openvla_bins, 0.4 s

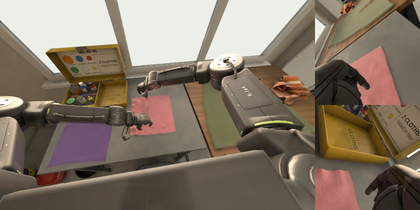R -95 -66 692, 0 56 83, -78 -52 35, 25, tips 12 13 104, 13 65 105, 5 37 62, -8 34 55, -18 33 50. L -65 119 568, 0 55 83, -91 34 -23, 26, tips 13 -13 104, 13 -66 105, 5 -36 62, -9 -34 55, -18 -33 50. Base. Head -9 56. Camera 595, 0 -55 -83

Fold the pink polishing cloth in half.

148 125 131 128 97 82 80 128 128 128 128 128 128 128 128 128 128 128 128 128 128 128 144 130 128 128 137 141 81 128 128 128 128 128 128 128 128 128 128 128 128 128 128 128 128 128 128 128 128
